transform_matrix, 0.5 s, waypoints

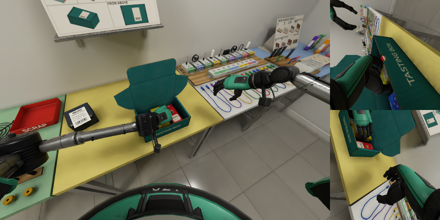R 499 -286 1012, 30 -8 -95, 48 87 8, 60, tips 15 10 124, 21 85 126, 4 84 125, -13 84 122, -27 87 109. L 443 21 905, 56 26 -78, -42 91 1, 52, tips 15 -12 125, 21 -78 126, 4 -78 125, -13 -70 121, -28 -74 109. Base. Head 0 48. Camera 97 0 1392, 64 0 -77, 0 -100 0
right matrix: -0.825 0.478 0.301 0.499 0.478 0.875 -0.077 -0.286 -0.300 0.080 -0.950 1.012; gripper: 0.060; thumb: 0.015 0.010 0.124; index: 0.021 0.085 0.126; middle: 0.004 0.084 0.125; ring: -0.013 0.084 0.122; little: -0.027 0.087 0.109
left matrix: -0.714 -0.415 0.564 0.443 -0.322 0.910 0.262 0.021 -0.621 0.006 -0.783 0.905; gripper: 0.052; thumb: 0.015 -0.012 0.125; index: 0.021 -0.078 0.126; middle: 0.004 -0.078 0.125; ring: -0.013 -0.070 0.121; little: -0.028 -0.074 0.109
base: 0.000 0.000 0.000
head: -0.001 0.839

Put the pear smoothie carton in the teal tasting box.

right matrix: -0.825 0.477 0.302 0.499 0.478 0.875 -0.077 -0.286 -0.301 0.080 -0.950 1.012; middle: 0.004 0.085 0.125; little: -0.027 0.086 0.109
left matrix: -0.713 -0.415 0.565 0.443 -0.322 0.910 0.262 0.020 -0.623 0.005 -0.782 0.906; gripper: 0.037; thumb: 0.015 -0.023 0.124; index: 0.020 -0.072 0.125; middle: 0.004 -0.073 0.124; ring: -0.012 -0.071 0.121
